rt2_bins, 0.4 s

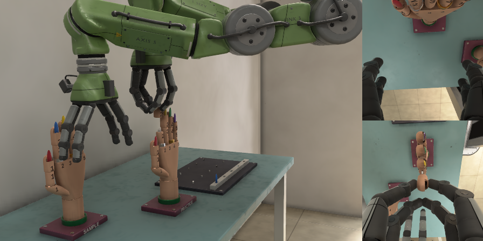R 410 275 1068, 1 0 -100, -100 -7 -1, 13, tips 18 -14 146, 18 15 146, -18 4 146, -18 -6 146. L 423 448 1008, 0 0 -100, 0 -100 0, 126, tips 18 74 147, 18 -74 147, -18 -74 147, -18 74 147. Base. Camera -144 1014 1185, 53 -83 -16, -84 -54 -3

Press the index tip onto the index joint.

0 128 127 122 128 129 129 255 128 134 124 128 120 122 128 120 121 128 136 121 128 128 128 128 128 128 0 128 128 128 128 128 128 128 128 128 128 128 128 128 128 128
